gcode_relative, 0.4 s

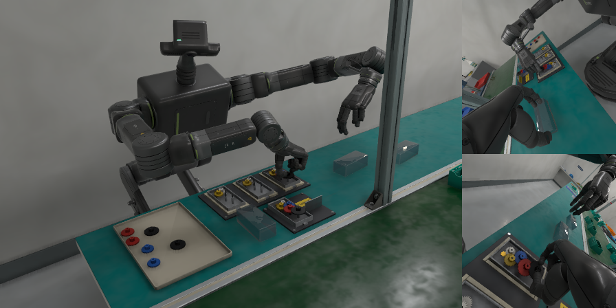R 505 124 31, 0 0 -100, -9 100 0, 7, tips 18 31 106, 19 61 108, 7 44 65, -10 42 57, -22 40 52. L 502 380 121, 0 0 -100, -17 99 0, 59, tips 15 -10 125, 24 -84 125, 6 -84 125, -10 -40 66, -21 -39 60. Base. Camera 1400 -604 661, -78 46 -43, 54 84 -7

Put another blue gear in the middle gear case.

T1 G91 G1 X0.0 Y-1.4 Z1.9 A0.0 B0.0 C0.0 S8.0
T1 M100 (index) -1.0 1.1 0.0
T1 M100 (middle) 0.0 0.0 5.2
T1 M100 (ring) 0.1 -3.0 5.8
T1 M100 (little) -1.1 1.6 4.3
T2 G91 G1 X0.0 Y0.0 Z0.0 A0.0 B0.0 C0.0 S59.8
